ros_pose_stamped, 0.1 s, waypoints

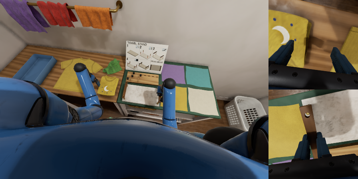R 421 -172 110, 11 0 -99, 2 100 0, 21. L 439 435 106, 0 0 -100, 0 100 0, 94. Base. Head 8 64. Camera 91 9 824, 43 6 -90, 14 -99 0
right_pose: {position: {x: 0.4214, y: -0.1720, z: 0.1098}, orientation: {x: 0.009, y: 0.999, z: -0.001, w: 0.054}}
right_gripper: {position: 0.0209}
left_pose: {position: {x: 0.4393, y: 0.4352, z: 0.1059}, orientation: {x: 0.000, y: -1.000, z: 0.000, w: 0.000}}
left_gripper: {position: 0.0940}
base: {forward: 0.0000, left: 0.0000, turn_left: 0.000}
head: {pan: 0.139, tilt: 1.118}

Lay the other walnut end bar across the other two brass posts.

right_pose: {position: {x: 0.4216, y: -0.1719, z: 0.1014}, orientation: {x: 0.009, y: 0.999, z: -0.001, w: 0.054}}
right_gripper: {position: 0.0000}
left_pose: {position: {x: 0.4394, y: 0.4352, z: 0.1059}, orientation: {x: 0.000, y: -1.000, z: 0.000, w: 0.000}}
base: {forward: 0.0000, left: 0.0004, turn_left: 0.001}
head: {pan: 0.143, tilt: 1.116}
